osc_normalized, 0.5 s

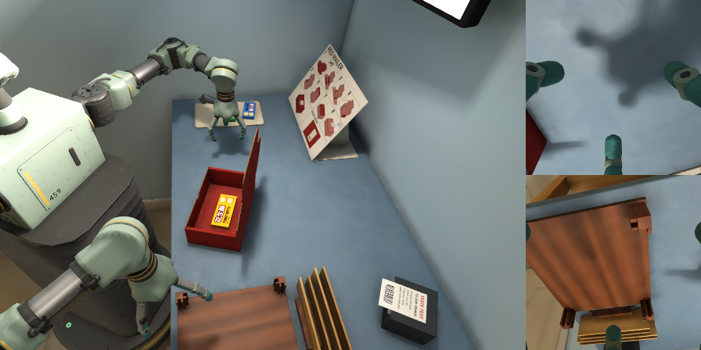R 500 -146 155, 18 8 -98, 16 98 11, 142, tips 0 -82 147, 71 41 147, -70 41 147. L 342 472 99, 0 0 -100, -49 87 0, 94, tips 0 55 147, 47 -27 146, -48 -28 147. Base. Camera 750 -346 870, -20 64 -74, 93 36 5

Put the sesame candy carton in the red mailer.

[0.000, 0.000, 0.000, 0.000, 0.000, 0.000, -1.00, 0.000, 0.000, 0.000, 0.000, 0.000, 0.000, 0.000, 0.000, 0.000, -0.116, 0.322, -0.017, -0.007, 0.000, 0.559, -0.33, 0.000, 0.000, 0.000, 0.000, 0.000, 0.000, 0.000, 0.000, 0.000, 0.000, 0.000, 0.000]
